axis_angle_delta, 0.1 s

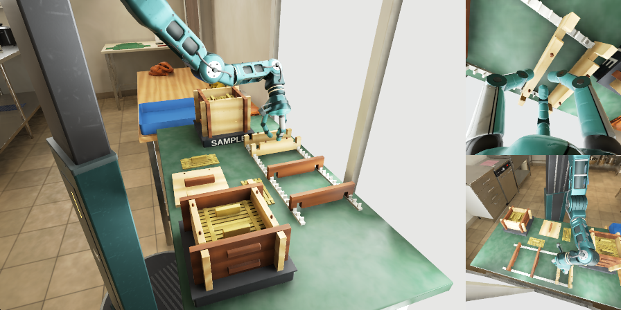R 518 -160 81, 0 0 -100, 45 89 0, 26, tips 0 -27 152, 16 9 152, -16 9 152. Base. Camera -263 -769 562, 58 64 -50, 73 -68 -2

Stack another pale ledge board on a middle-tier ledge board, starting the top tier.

position: 0.1 0.0 -1.5; rotation: 0.00 -0.05 1.00 0.4; gripper: 2.5; thumb: 0.0 0.0 0.0; index: 0.0 0.0 0.0; middle: 0.0 0.0 0.0
base: 0.0 0.0 0.0
